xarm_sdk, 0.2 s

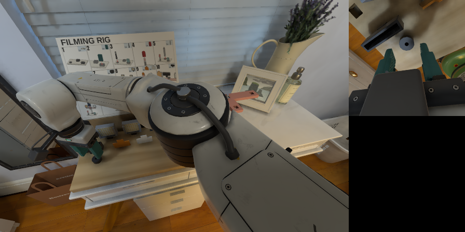R 745 501 845, 0 0 -100, -9 -100 0, 47. Base. Head 4 44. Camera 524 201 1254, 71 5 -70, 7 -100 0
arm.set_servo_cartesian([745.4, 500.7, 844.8, 179.9, -0.1, -5.4])
arm.set_gripper_position(427)
base.move(0.0, 0.0, 0.0)
head.move(3.8, 44.2)

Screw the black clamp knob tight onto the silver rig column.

arm.set_servo_cartesian([746.5, 500.9, 821.3, 179.9, -0.1, -5.4])
head.move(3.9, 44.3)
